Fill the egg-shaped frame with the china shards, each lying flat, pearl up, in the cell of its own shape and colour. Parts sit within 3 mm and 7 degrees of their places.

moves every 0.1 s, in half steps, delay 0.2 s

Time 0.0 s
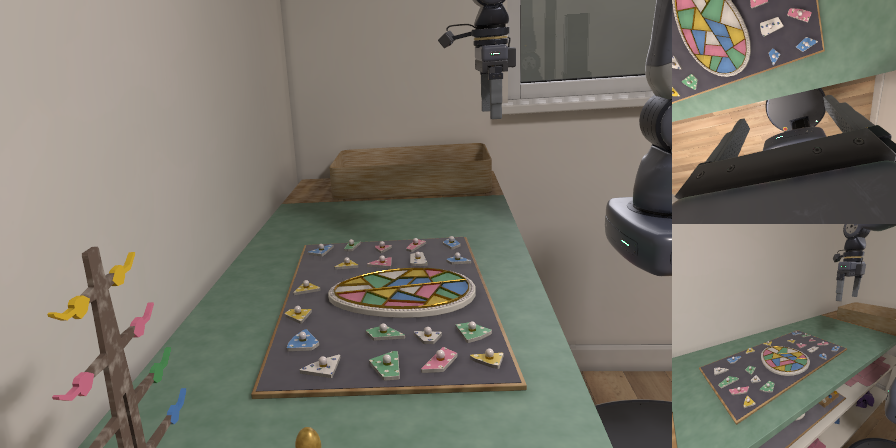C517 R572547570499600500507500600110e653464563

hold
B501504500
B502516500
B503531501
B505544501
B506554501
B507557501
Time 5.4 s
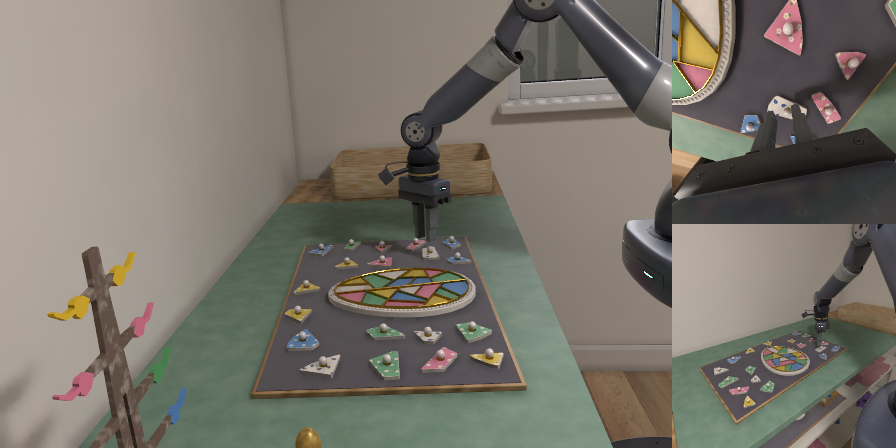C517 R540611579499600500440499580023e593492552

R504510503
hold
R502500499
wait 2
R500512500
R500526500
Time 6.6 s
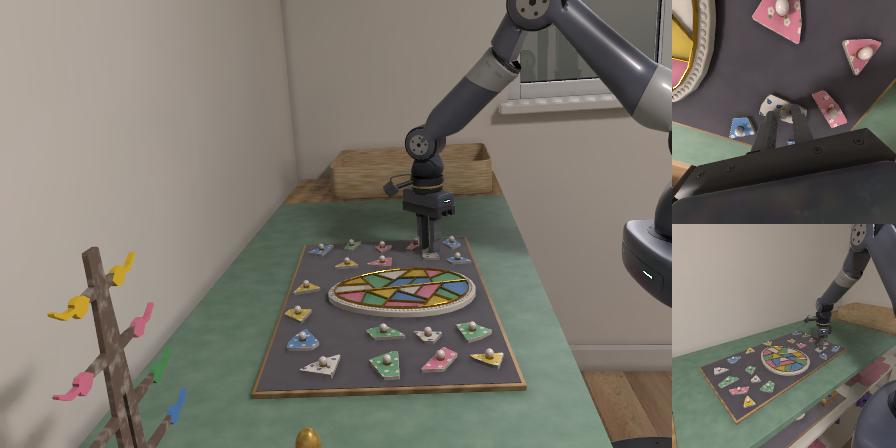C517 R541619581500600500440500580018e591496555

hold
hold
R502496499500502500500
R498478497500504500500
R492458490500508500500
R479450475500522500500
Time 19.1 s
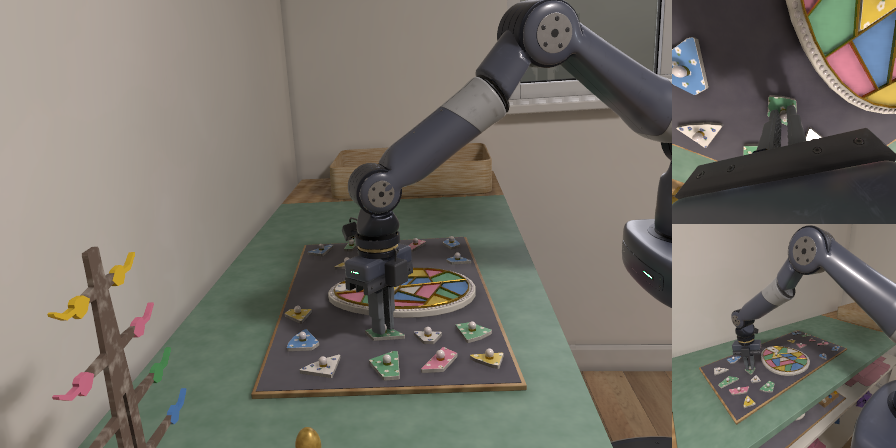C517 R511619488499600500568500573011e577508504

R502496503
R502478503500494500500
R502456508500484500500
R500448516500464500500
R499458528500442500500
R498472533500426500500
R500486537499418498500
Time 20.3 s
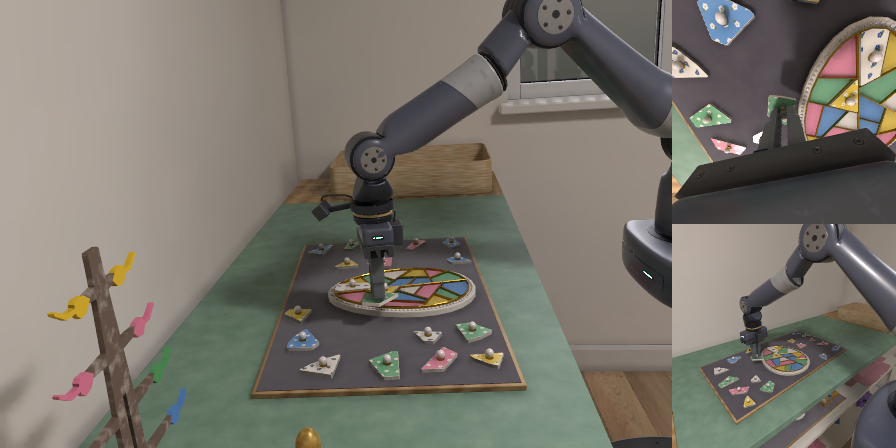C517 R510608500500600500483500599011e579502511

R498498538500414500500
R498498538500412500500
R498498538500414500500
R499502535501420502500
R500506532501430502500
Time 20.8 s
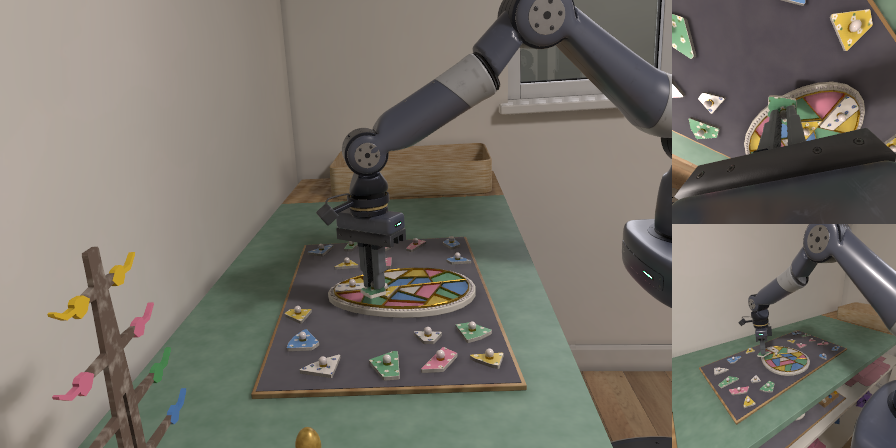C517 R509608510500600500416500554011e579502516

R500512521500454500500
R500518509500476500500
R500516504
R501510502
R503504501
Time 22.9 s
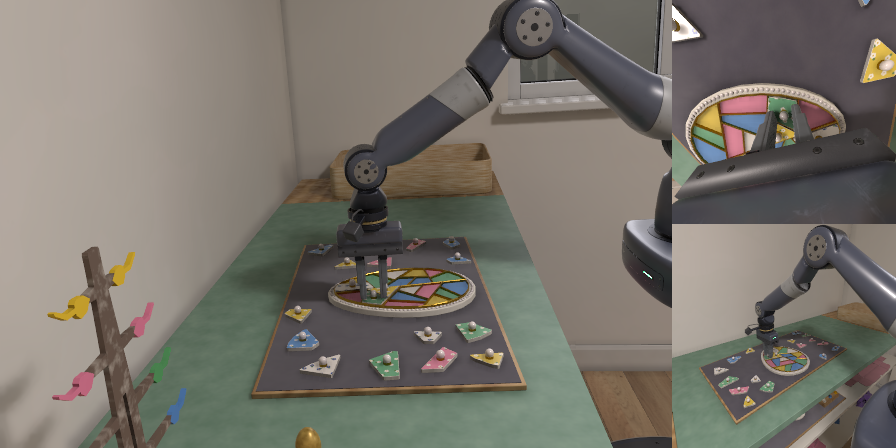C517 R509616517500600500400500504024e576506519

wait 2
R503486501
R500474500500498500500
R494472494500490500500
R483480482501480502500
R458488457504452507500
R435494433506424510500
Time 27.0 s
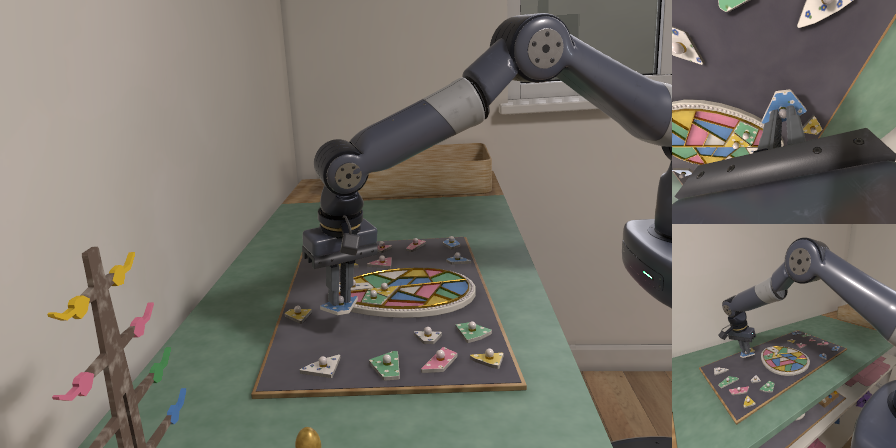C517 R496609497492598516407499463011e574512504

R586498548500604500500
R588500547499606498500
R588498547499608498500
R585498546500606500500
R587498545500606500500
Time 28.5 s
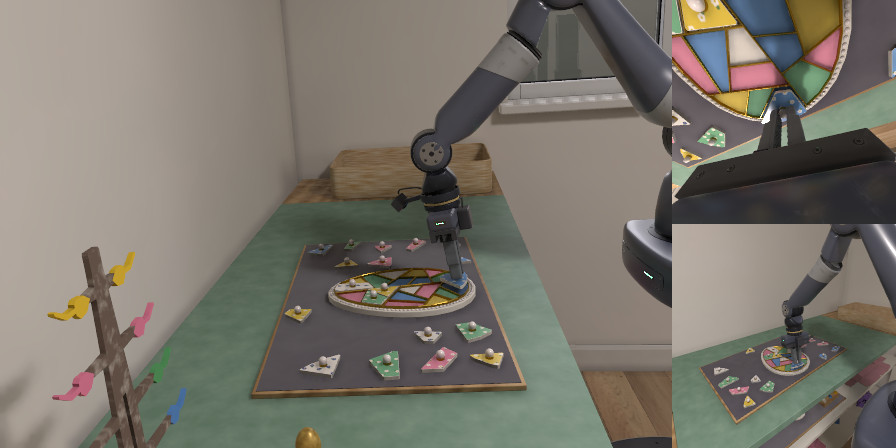C517 R547613525516599495527500596011e590488525

hold
R503504501
R503510501
R503512501
R502512499
hold
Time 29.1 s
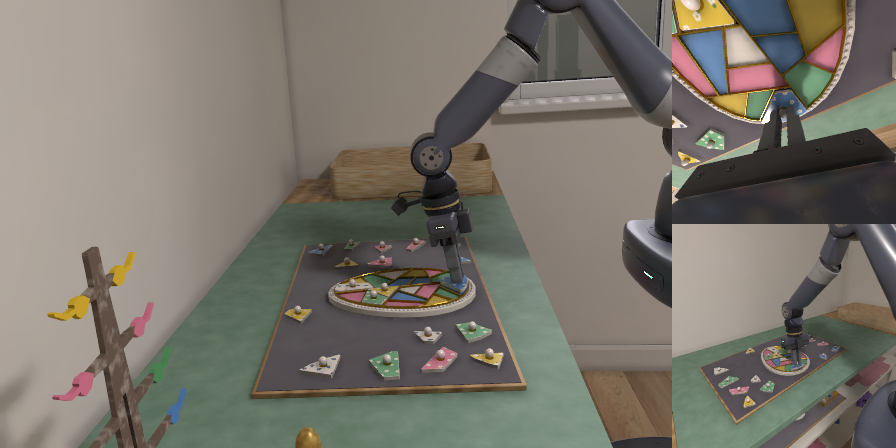C517 R547615525516599495527500596011e590489525

R503502501500500500513
hold
hold
hold
hold
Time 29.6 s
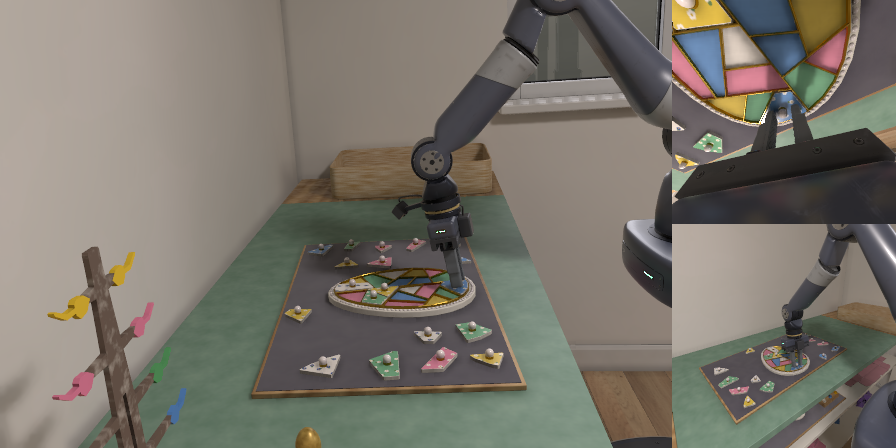C517 R548616525516599495527500596024e589490525

hold
R500486500
R500472500
R502472495501498502500
R503480485499496503500
R503488460497486504500
R502494430498476505500
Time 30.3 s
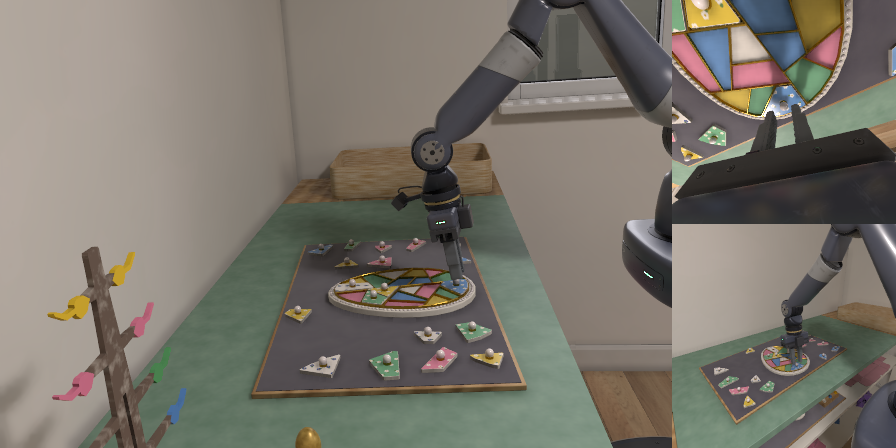C517 R548611524516599496526500597024e591488525

R502498401498466508500
R502500380496460509500
R505500374498458508500
R504500372499456510500
R503500370498456513500
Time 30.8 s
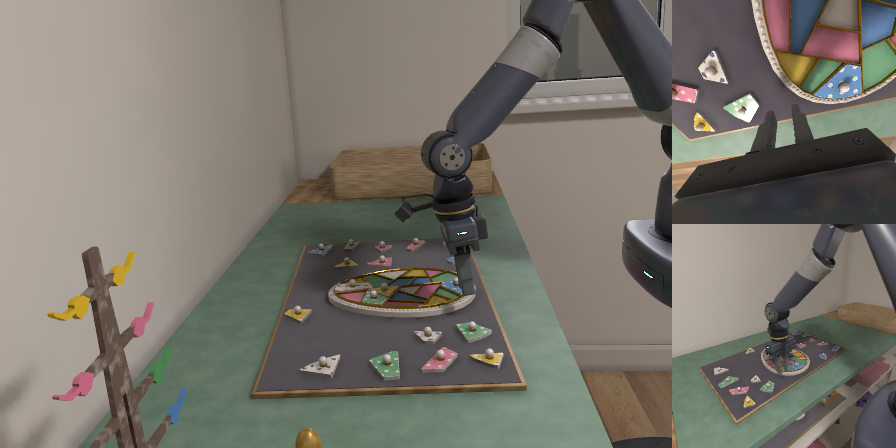C517 R548611500511599498497503600024e594486513

R503500377498460513500
R504500392499464510500
R502502417499472507500
R500508450500482504500
R501514477499492503500
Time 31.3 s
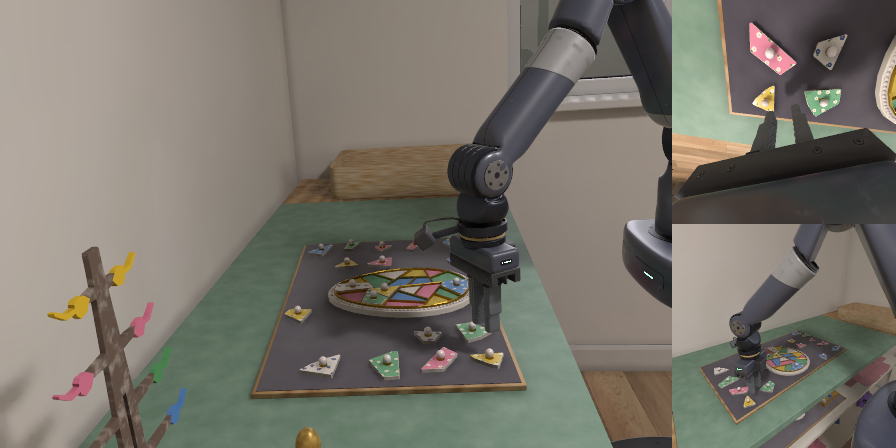C517 R549611467501600500460501592024e597488494

R501512493
R500510500
hold
hold
hold
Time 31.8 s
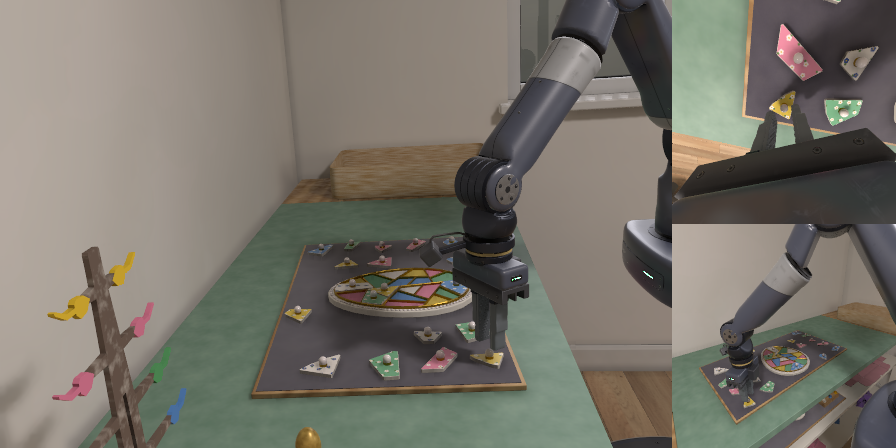C517 R548614462500600500455500589024e596491490

R501512502
R501524502
R501522502
R502512503500500500476
R501504502
R501500502
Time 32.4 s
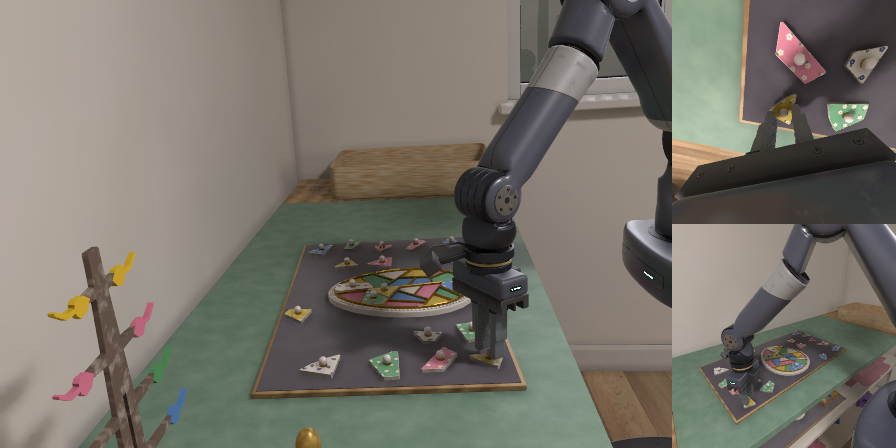C517 R548618462500600500455500589024e595493489

hold
hold
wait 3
R501496502
R501480506498496501500
R499460514498492501500
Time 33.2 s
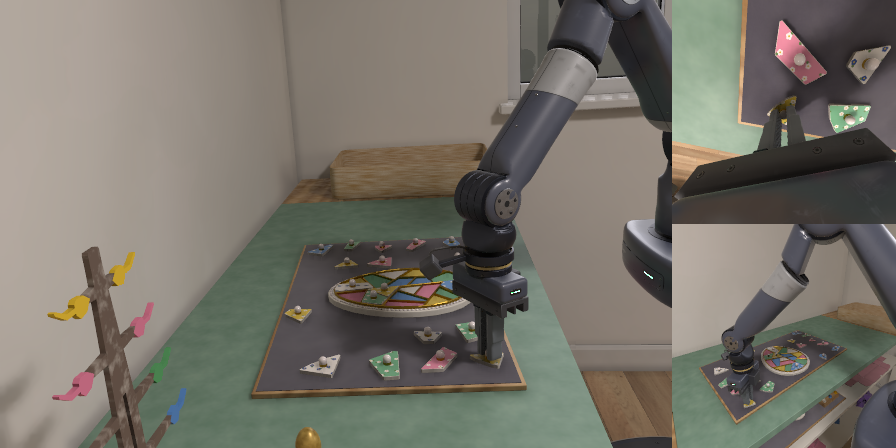C517 R548619462500600500455500589011e594494488

R493454533500480500500
R488458557500464500500
R482474579500450500500
R479486594501440502500
R475494603501434502500
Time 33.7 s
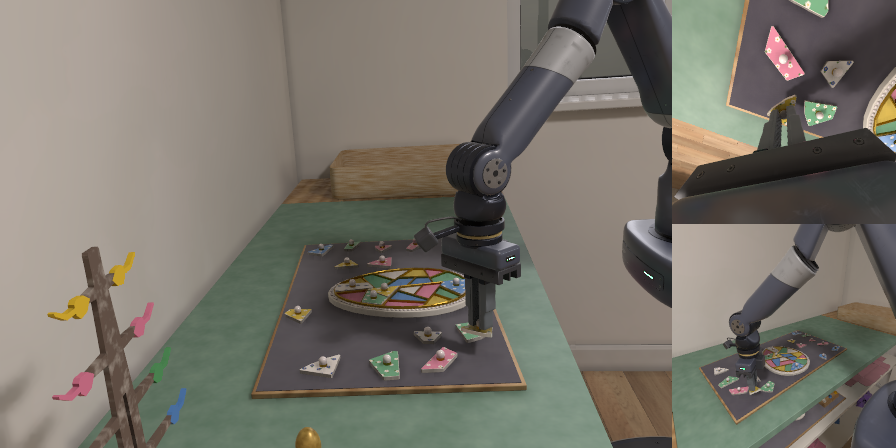C517 R546609471499600499438500578011e597488495

R475498608502432499500
R476500605502432499500
R478500599501436502500
R481502586501444502500
R485506568500456500500
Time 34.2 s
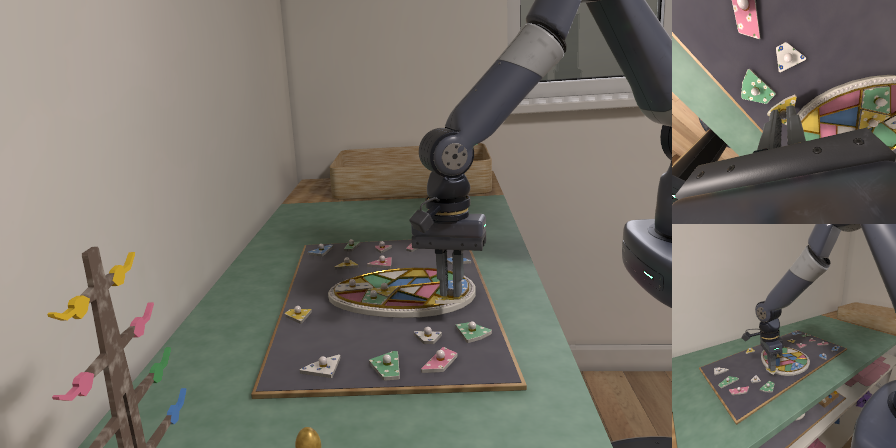C517 R539609499500600499404500528011e594486509

R491514542502472499500
R496518521501486502500
R499516507501494502500
R501510502
hold
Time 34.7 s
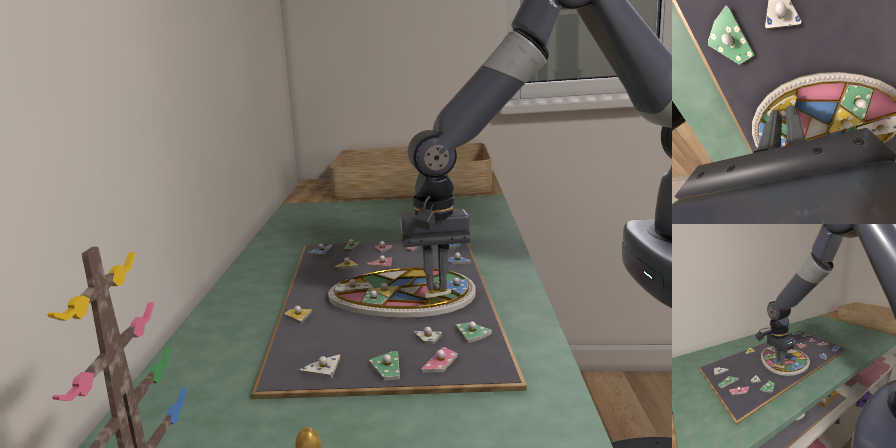C517 R536612512499600500400499499011e591488516

hold
hold
R502504499
R502510499500502500500
R502512499
R500510500
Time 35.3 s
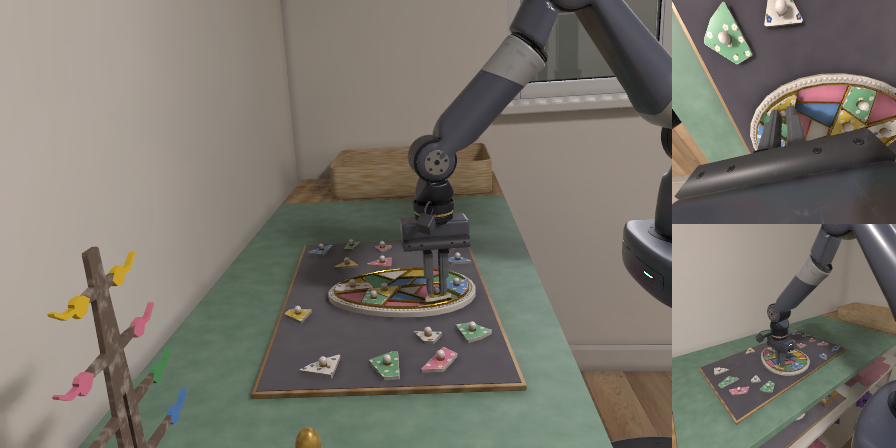C517 R536613512499600500400499499011e590489516

R501506502
R503504501500500500513
hold
hold
hold
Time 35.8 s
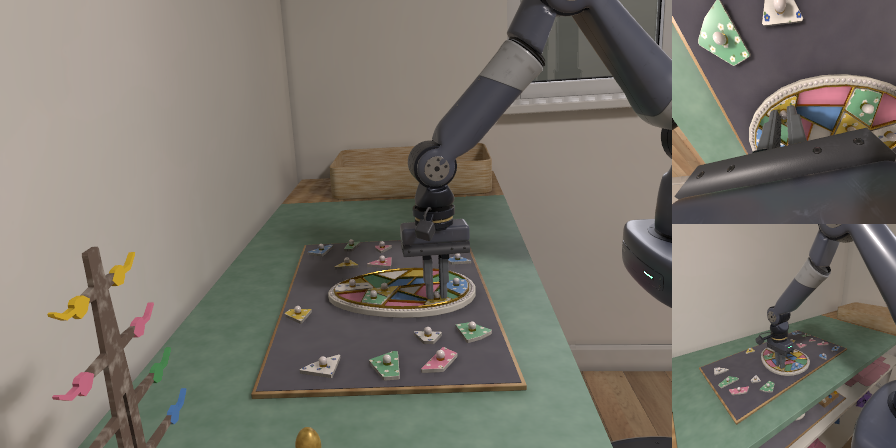C517 R536616511500600500400500499017e588490516

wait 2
R500486496500498500500
R498474485500496500500
R497474458498488501500
R494480432498480501500
R489488403500474500500
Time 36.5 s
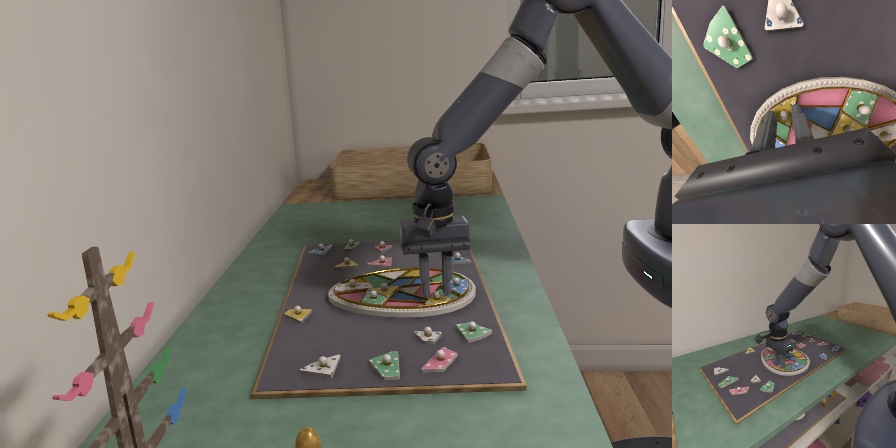C517 R536614510500600500400500498024e590489515

R488496383500468500500
R488500376500466500500
R490498380500466500500
R490498396498470501500
R492500420498478501500
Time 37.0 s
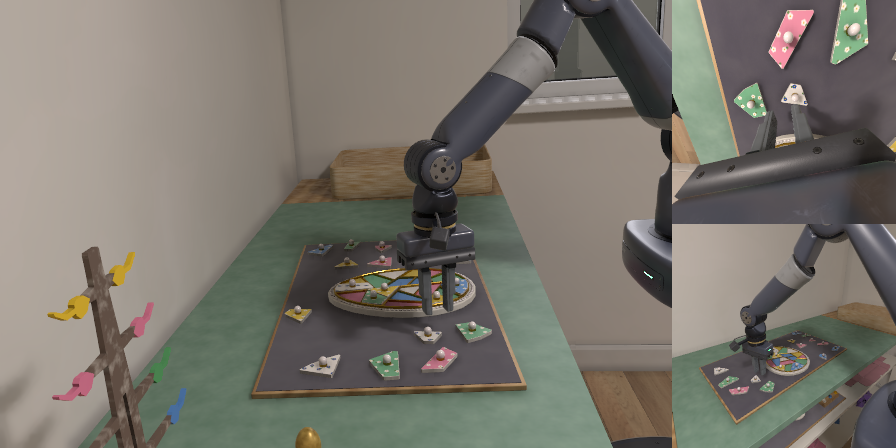C517 R533611483500600500404500472024e590492501

R495508450498486501500
R499514478500494500500
R502514495
R500508500498500501500
hold
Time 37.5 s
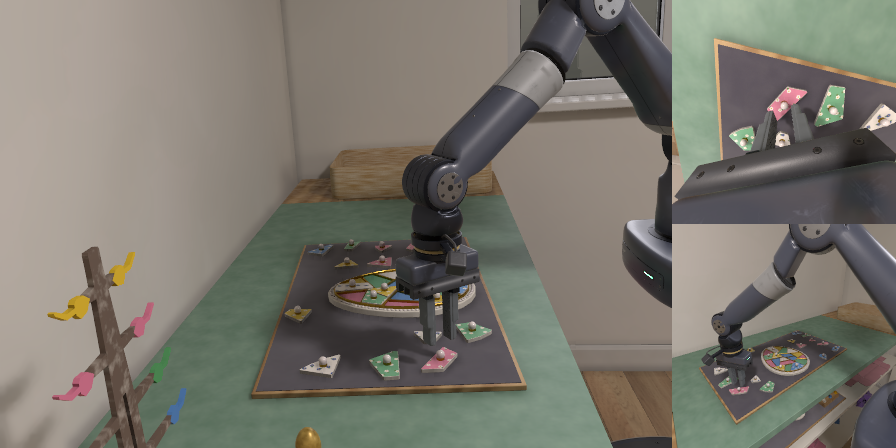C517 R531613464500600500411500455024e588498491

hold
hold
R502512503
R502524503
R501522502
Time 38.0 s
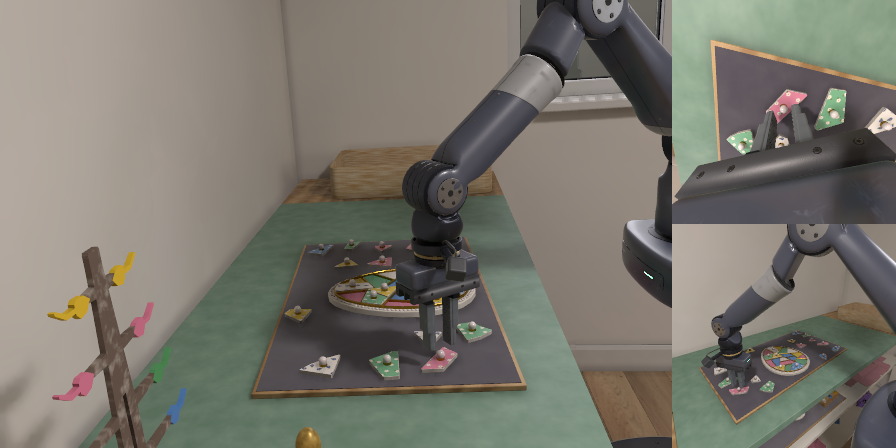C517 R530614463499600500411499455024e588499491

R501512502500498500476
hold
R501500502
hold
hold
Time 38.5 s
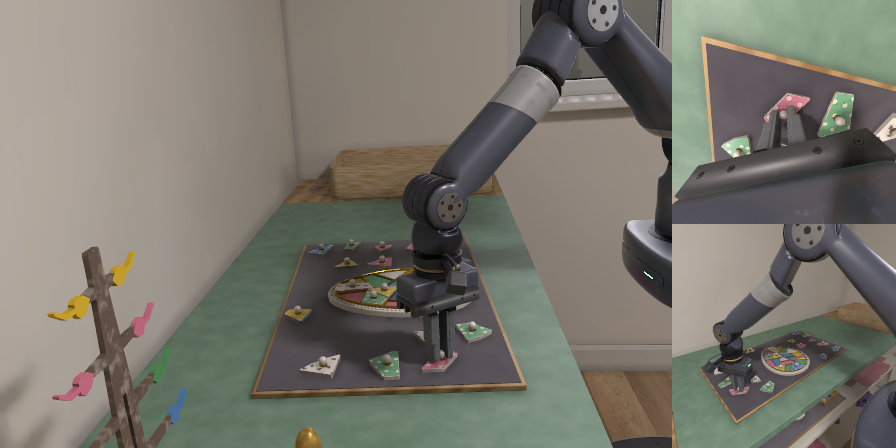C517 R531619464499600500411500455011e586501490

hold
R501496502500502500500
R503478505500506500500
R502460512498514501500
R504454528498536501500
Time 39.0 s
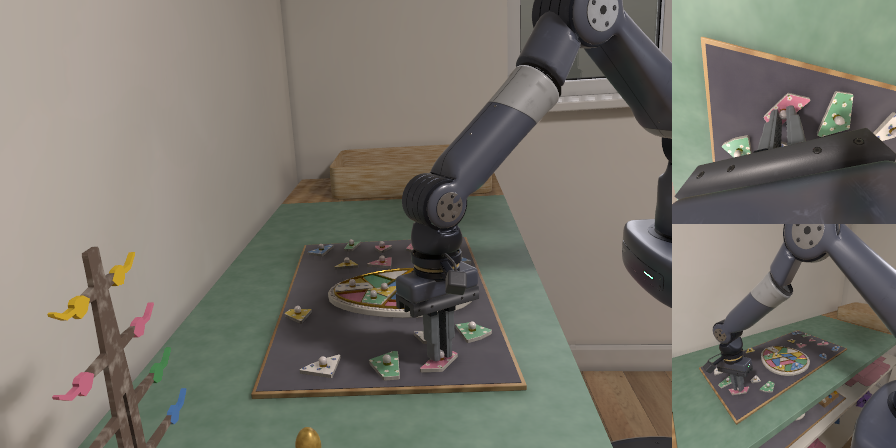C517 R530619464500600500410500456010e586501490

R504460544500560500500
R504472557500582500500
R506486568500596500500
R505494575500604500500
R505496575500604500500
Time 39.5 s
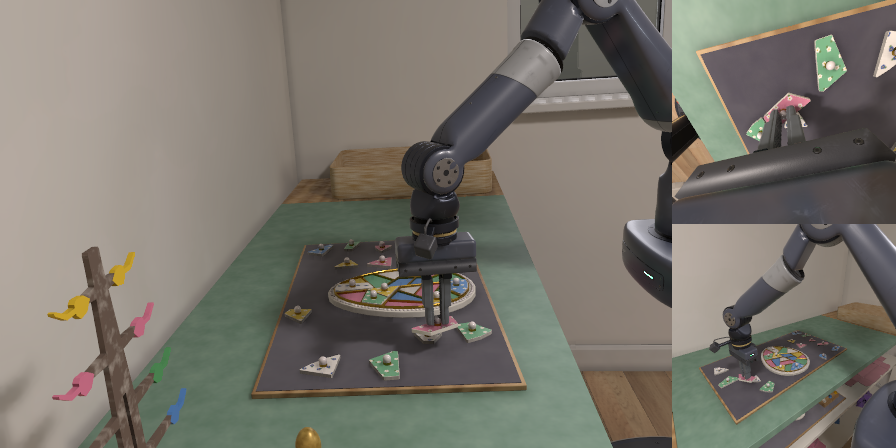C517 R531609474499600499400499507011e590494496

R504498573500604500500
R504498573500606500500
R506500572500604500500
R507500574500606500500
R505498575500606500500
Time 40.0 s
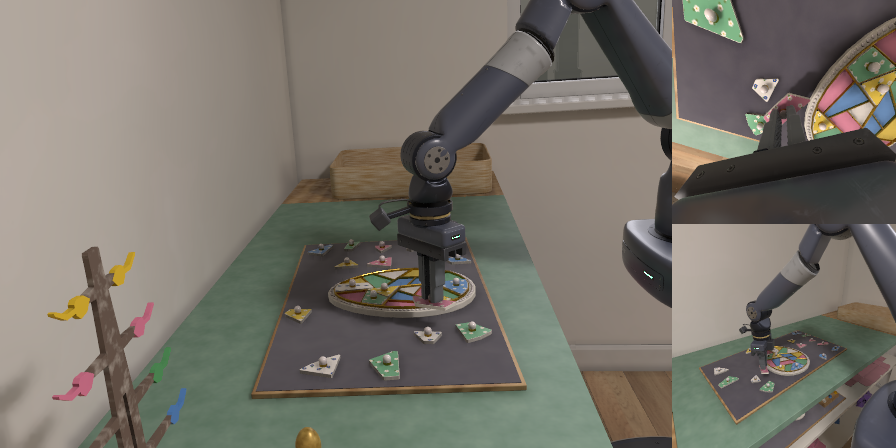C517 R532609492499600500443499582011e591490507

R504498573500606500500
R506498572500604500500
R505498571500600500500
R506502563500590500500
R505506550500574500500
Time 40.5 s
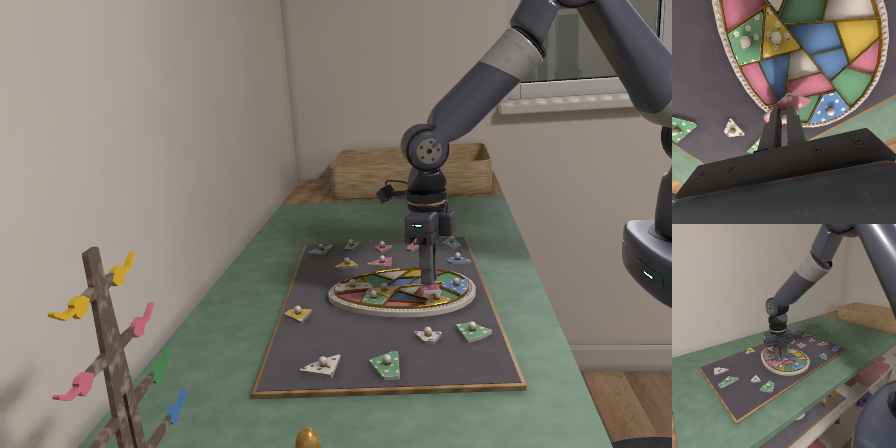C517 R533609514499600500547500588011e591488517

R503514530500546500500
R503520517500522500500
R501516506500508500500
R501508502
hold
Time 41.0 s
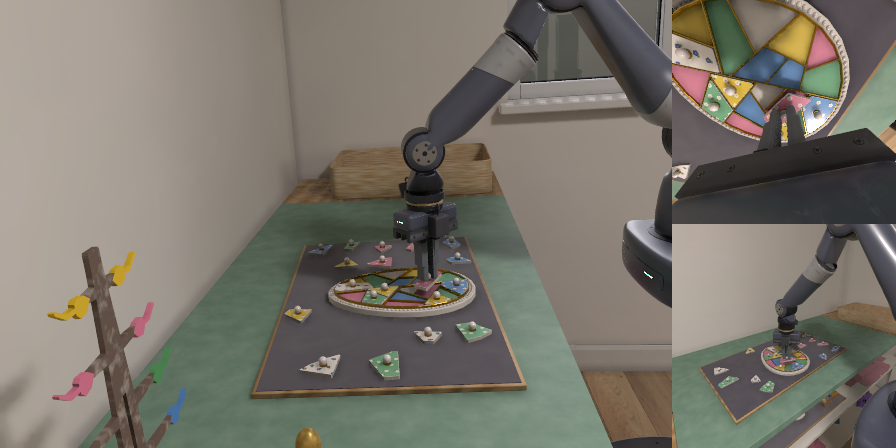C517 R534612524499600500583500556011e590489523

hold
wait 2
R502504499500494500500
R502510499500490500500
R502512499
R502510499500498500500
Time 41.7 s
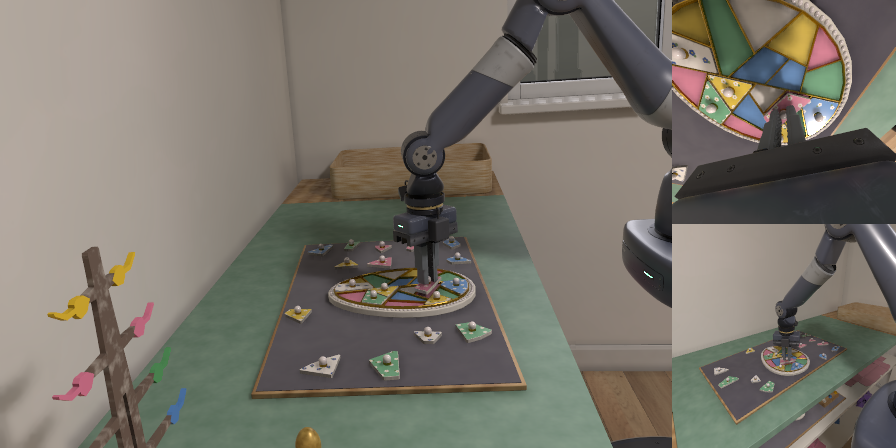C517 R534614524499600500581500558011e589490523

R503506501
R501502502500500500513
hold
hold
hold
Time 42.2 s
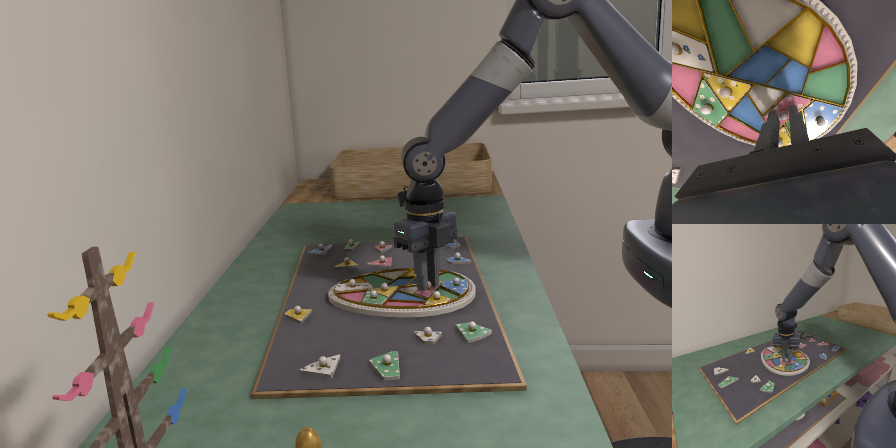C517 R533616524500600500580500560021e587491523

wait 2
R502486499
R503474496500498500500
R509474483500494500500
R515482464500490500500
R523490435500484500500
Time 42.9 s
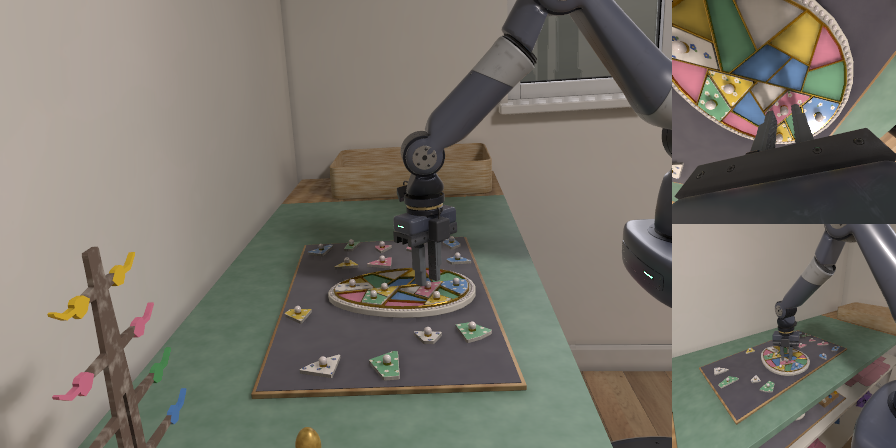C517 R534613523500600500579500561024e589490523

R531494407500476500500
R538498392500472500500
R540498386498470501500
R537500402498474501500
R527502425498480501500
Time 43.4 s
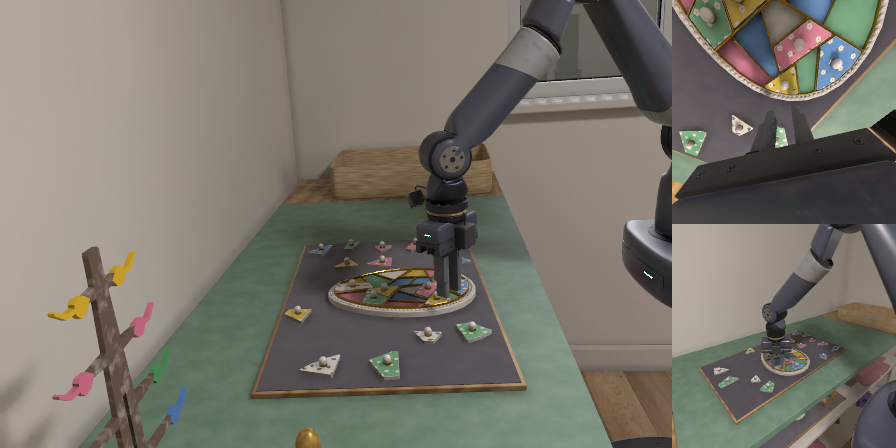C517 R541611500500600501566500575024e593486512

R516508455500488500500
R508514477500494500500
R503514494
R503508501
R501502502
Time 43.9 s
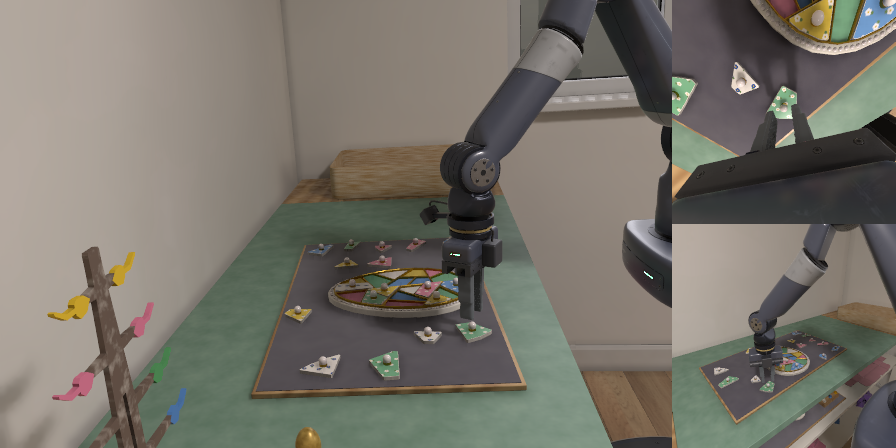C517 R546613485499600501555500584024e595487502

hold
hold
R501512502
R501524502497500499500
R503524501
R501514502500500500476
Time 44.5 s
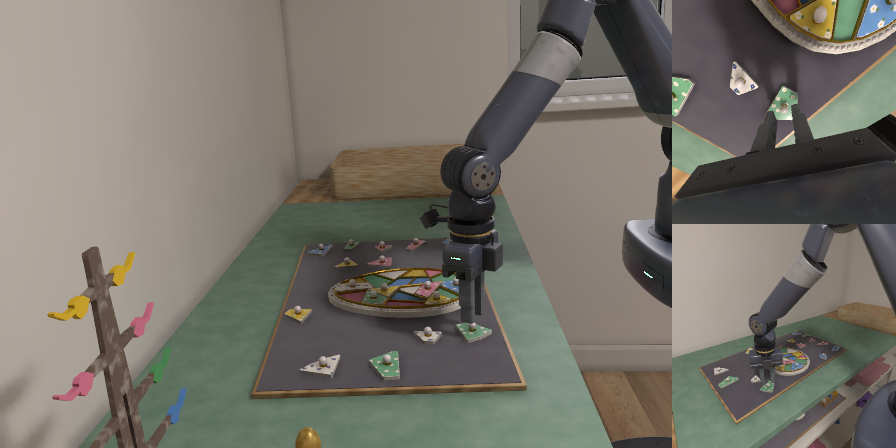C517 R546615485499600500555500584024e594488502

hold
hold
R503500501
hold
hold
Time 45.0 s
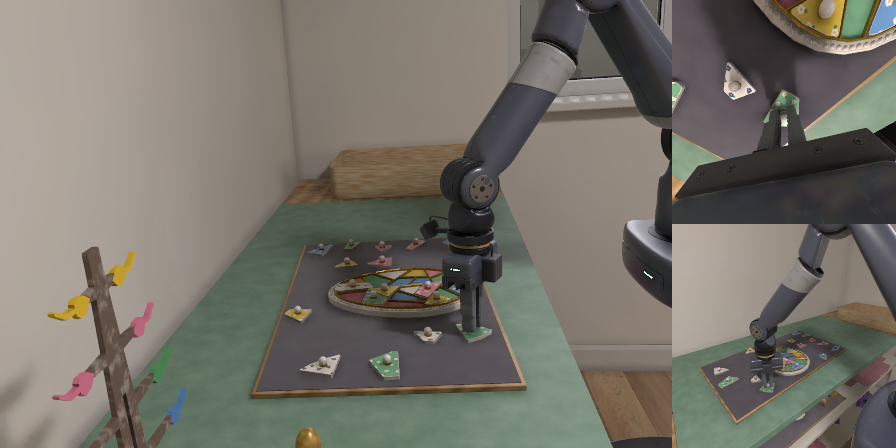C517 R546619485499600500555501584011e592490501

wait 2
R501496502
R501480506500496500500
R501462513500490500500
R500454530500476500500
R499458548500460500500
R498472570498444501500
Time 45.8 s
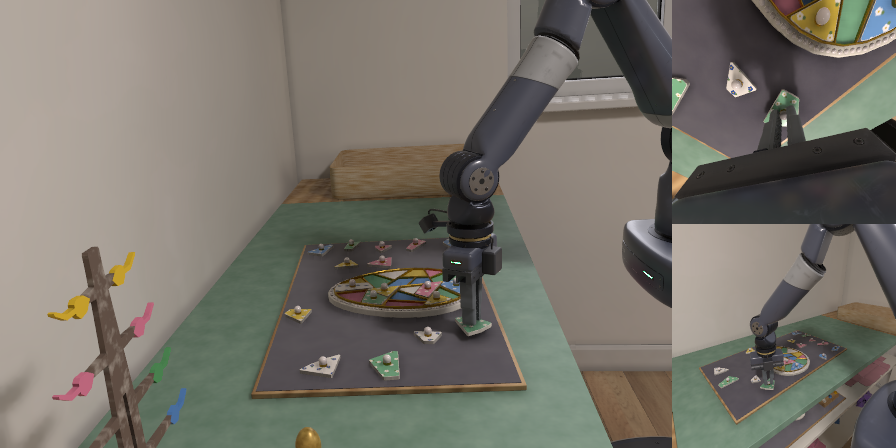C517 R546615486499600500552500586011e594488502

R497486582500434500500
R497494589500428500500
R497498589501426502500
R497500589501428502500
R498498586503428501500
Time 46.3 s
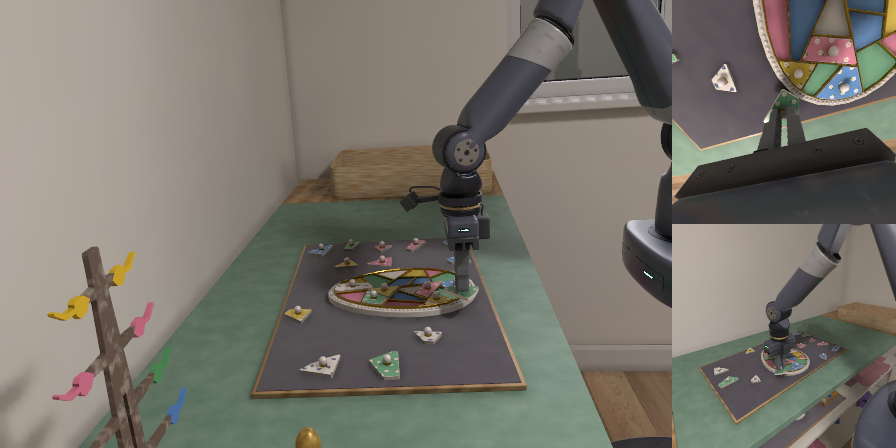C517 R545609505500600499501501600011e597483513

R497498589502426499500
R498500586500428500500
R498504574501438502500
R498506558501452502500
R500512537502470499500
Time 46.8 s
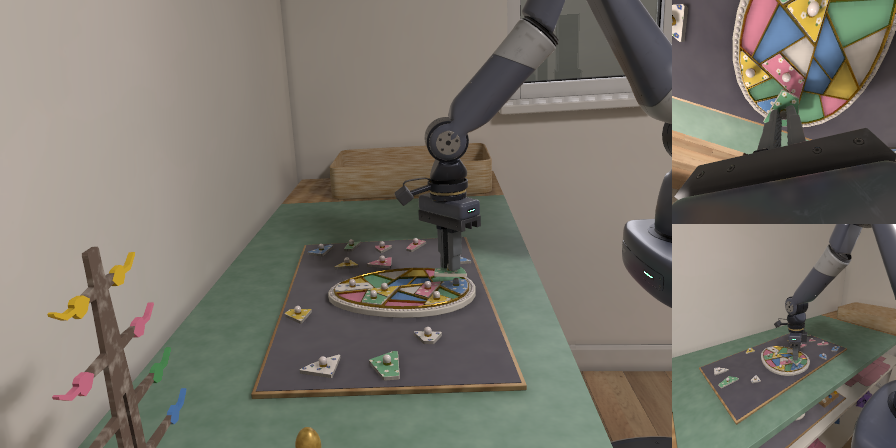C517 R544609528500600499438501579011e596483526

R501518518502484499500
R500516504
R501510502
hold
hold
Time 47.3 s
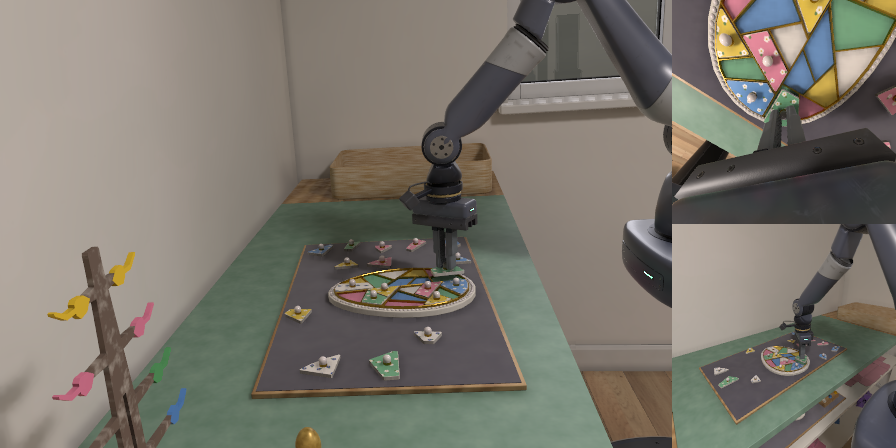C517 R544613537500600500420500560011e594486530

hold
hold
hold
R502500499
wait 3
R500502500
R500508500
R502512499
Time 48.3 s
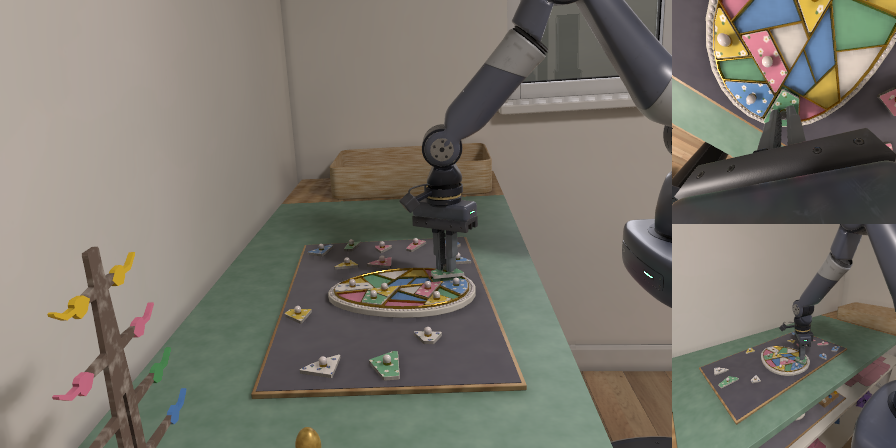C517 R544613537500600500420500560011e593486530

R502512499
hold
R500502500499500503513
hold
R501500502500500500500
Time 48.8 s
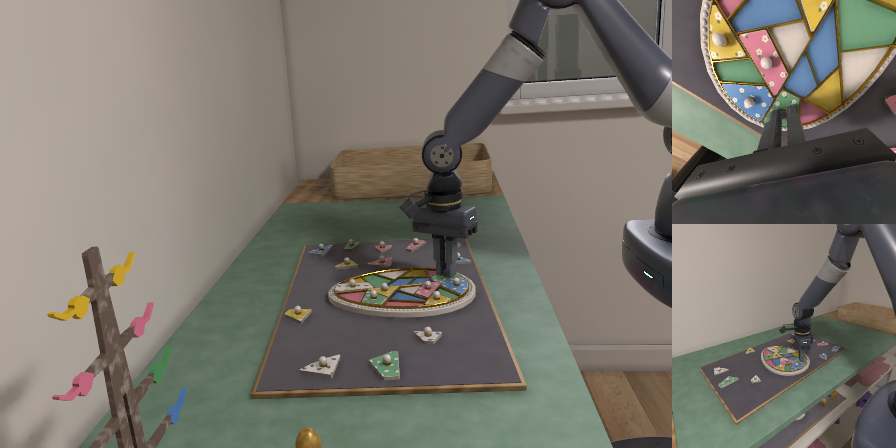C517 R544616537500600500420500560011e592487530

hold
hold
R502498499
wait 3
R501486502
R502474503
R506474510500502500500
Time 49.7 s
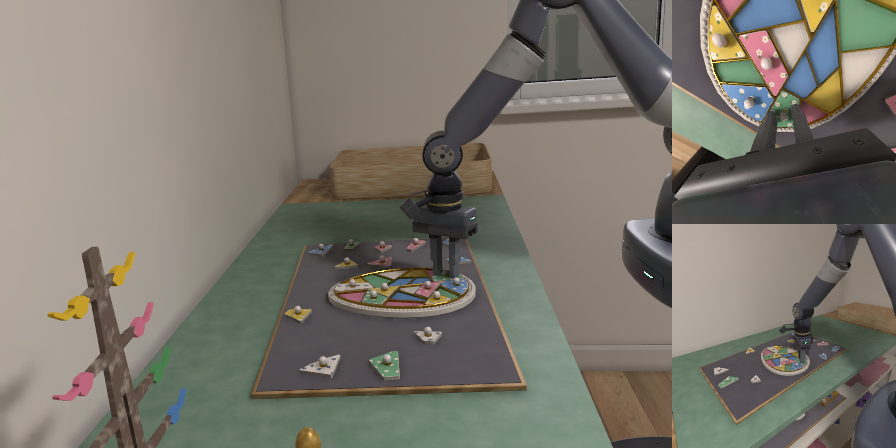C517 R544616537499600500420499560024e592487530

R512482525500508500500
R522488563500518500500
R534494598500526500500
R540500613500530500500
R540502608500528500500
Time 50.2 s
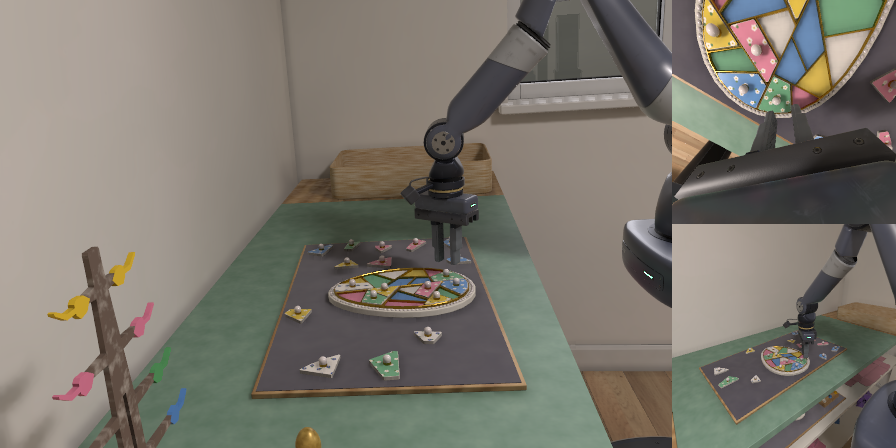C517 R546611544499600500424499565024e596484534

R527508574500520500500
R515514540500510500500
R506516515502504499500
R502510503
R500504500
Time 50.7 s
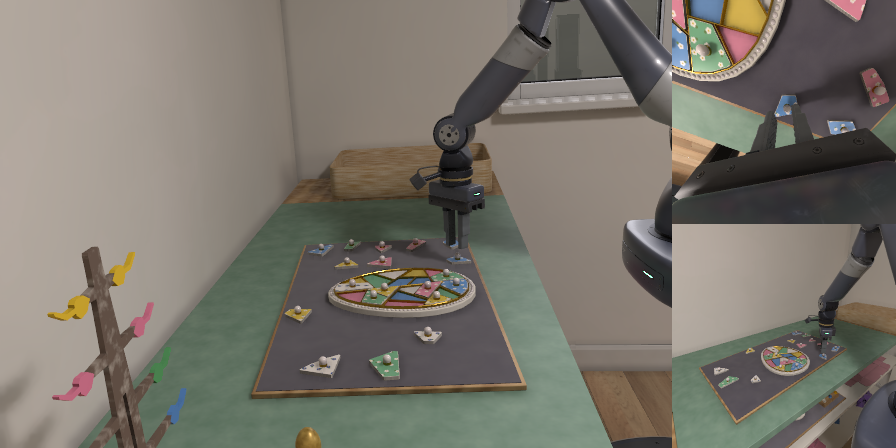C517 R554613567499600499440500580024e599485547

hold
hold
hold
R502512499
R502524499
R502522499
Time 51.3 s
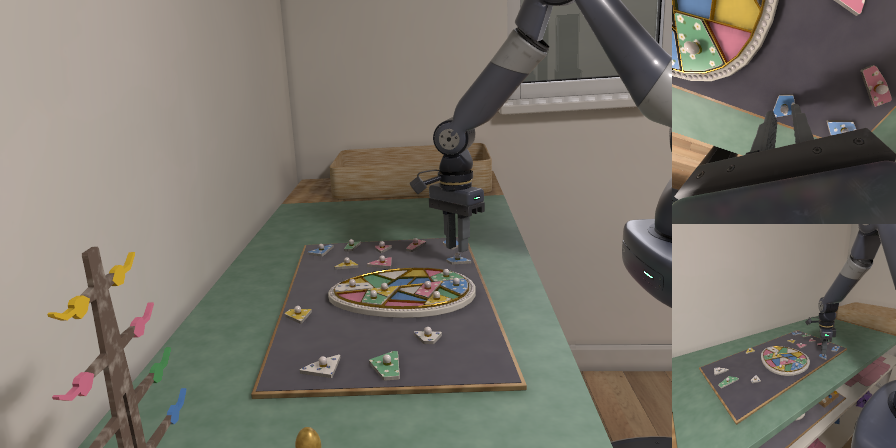C517 R554614567499600500440499580024e598486547

R500512500500500500476
R501506502
hold
hold
hold
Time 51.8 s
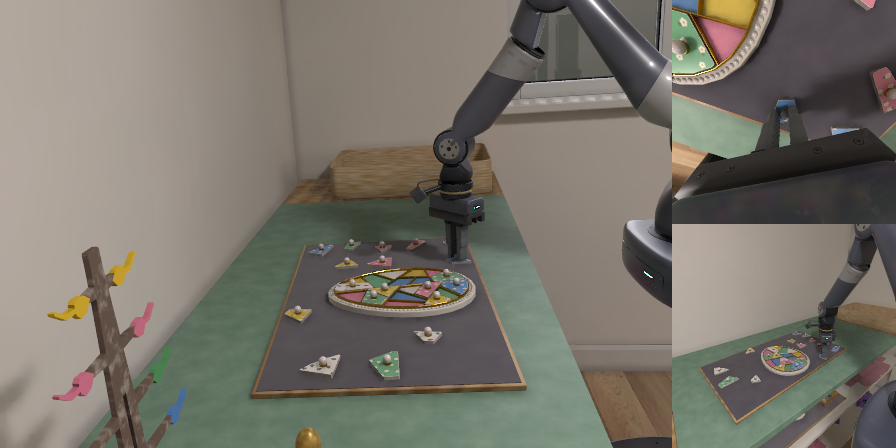C517 R554619567500600500440500580011e596489548

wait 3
R502496499
R500480496501504502500
R496462493501512502500
R491454484500528500500
R484458475500546500500
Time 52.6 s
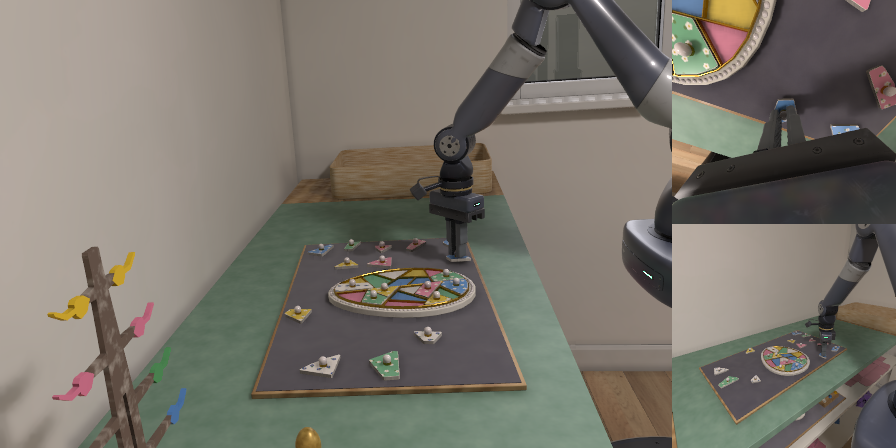C517 R554616567499600501442499581011e597488548

R476472465500564500500
R472488458500574500500
R471496457498578501500
R468498456498582501500
R470500455500582500500
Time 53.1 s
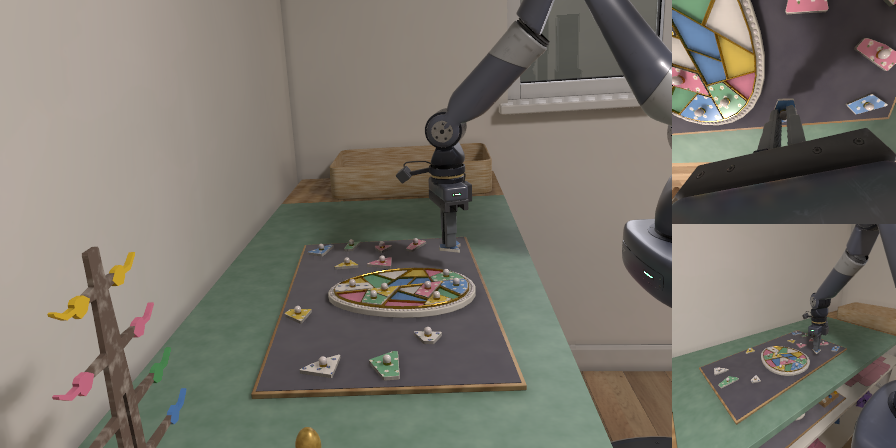C517 R548609558499600501492499600011e599484541

R470500455500582500500
R471498457498582501500
R468498456498584501500
R469500453500584500500
R470500455500582500500
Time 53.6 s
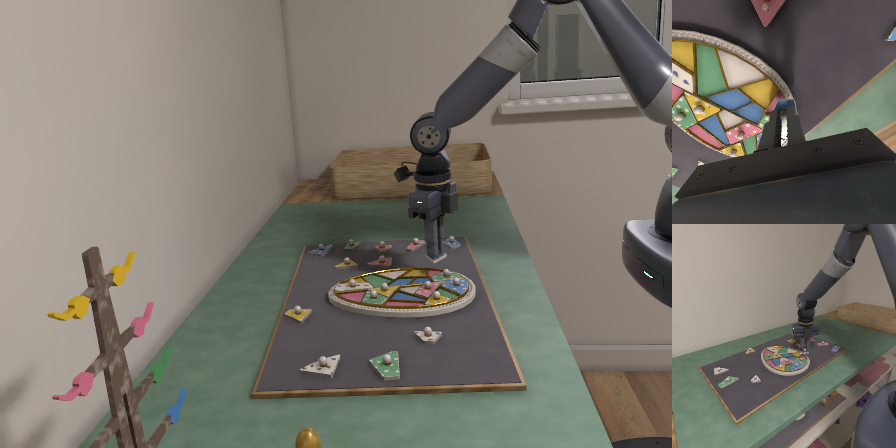C517 R540609547500600501558500582011e594486535

R474502462499572503500
R482506471499558503500
R488514482498538501500
R495518491500518500500
R498514497
